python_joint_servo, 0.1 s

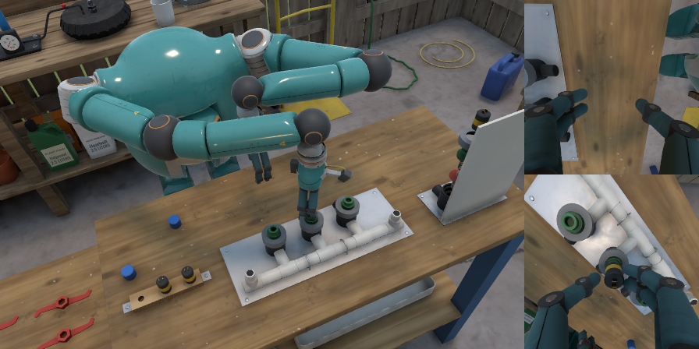R joints 122 1 -70 44 93 -95 107, 481 194 975, 0 0 -100, 78 -62 0, 31, tips 0 -24 145, 12 24 146, -12 24 146. L joints 101 63 -60 139 -77 93 -82, 307 122 969, -1 -1 -100, -100 3 1, 67, tips 0 43 145, 12 -42 147, -12 -42 147. Torso joints 433. Base. Camera 1011 -71 1725, -65 19 -73, 37 93 -9
right.servo_j([2.127, 0.015, -1.222, 0.764, 1.627, -1.656, 1.873])
right.gripper.move(0.031)
right.move_thumb(0.000, -0.024, 0.145)
right.move_index(0.012, 0.024, 0.146)
right.move_middle(-0.012, 0.024, 0.146)
left.servo_j([1.767, 1.098, -1.044, 2.428, -1.341, 1.630, -1.431])
left.gripper.move(0.067)
left.move_thumb(0.000, 0.043, 0.145)
left.move_index(0.012, -0.042, 0.147)
left.move_middle(-0.012, -0.042, 0.147)
torso.move(0.433)
base.move(0.000, 0.000, 0.000)

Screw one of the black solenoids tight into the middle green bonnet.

right.servo_j([2.124, 0.022, -1.210, 0.774, 1.618, -1.663, 1.362])
right.gripper.move(0.032)
right.move_thumb(0.000, -0.025, 0.146)
left.servo_j([1.770, 1.098, -1.042, 2.428, -1.338, 1.632, -1.430])
